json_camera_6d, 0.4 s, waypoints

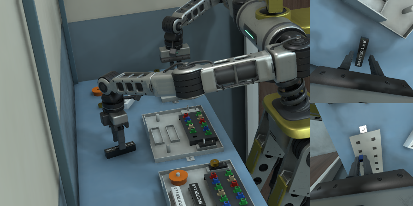R 83 -103 1990, 9 88 46, -98 15 -10, 12. L -114 124 1652, 10 88 46, 39 39 -84, 46. Base. Camera 897, -10 -88 -46
{"right": {"position": [0.083, -0.103, 1.990], "rotation": [0.157, 0.439, -0.885, -0.983, 0.154, -0.098], "gripper": 0.012}, "left": {"position": [-0.114, 0.124, 1.652], "rotation": [0.918, -0.257, 0.302, 0.385, 0.392, -0.835], "gripper": 0.046}, "base": [0.000, 0.000, 0.000]}

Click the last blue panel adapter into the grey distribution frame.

{"right": {"position": [0.099, -0.047, 1.839], "rotation": [0.157, 0.438, -0.885, -0.983, 0.158, -0.096], "gripper": 0.008}, "left": {"position": [-0.114, 0.124, 1.652], "rotation": [0.918, -0.257, 0.302, 0.385, 0.393, -0.835], "gripper": 0.046}, "base": [0.000, 0.000, 0.000]}
